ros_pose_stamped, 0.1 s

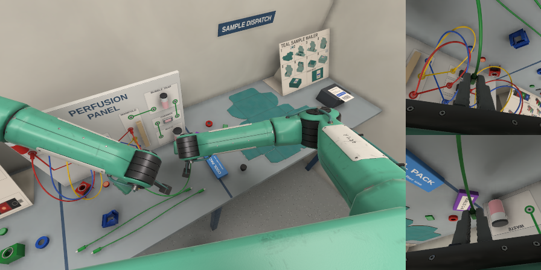R 587 -36 113, 58 -5 -82, 8 100 -1, 10. L 444 177 193, 38 42 -83, -73 68 0, 10. Base. Camera 131 -12 758, 62 -10 -78, -17 -99 0
right_pose: {position: {x: 0.5872, y: -0.0359, z: 0.1133}, orientation: {x: 0.039, y: 0.952, z: -0.016, w: 0.303}}
right_gripper: {position: 0.0103}
left_pose: {position: {x: 0.4443, y: 0.1769, z: 0.1930}, orientation: {x: -0.382, y: 0.876, z: 0.120, w: 0.270}}
left_gripper: {position: 0.0103}
base: {forward: 0.0000, left: 0.0000, turn_left: 0.000}

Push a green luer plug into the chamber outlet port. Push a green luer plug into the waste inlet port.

right_pose: {position: {x: 0.5943, y: 0.0068, z: 0.1082}, orientation: {x: -0.023, y: 0.953, z: 0.007, w: 0.303}}
right_gripper: {position: 0.0003}
left_pose: {position: {x: 0.4596, y: 0.1933, z: 0.2062}, orientation: {x: -0.311, y: 0.903, z: 0.100, w: 0.280}}
left_gripper: {position: 0.0000}
base: {forward: -0.0001, left: 0.0000, turn_left: 0.000}
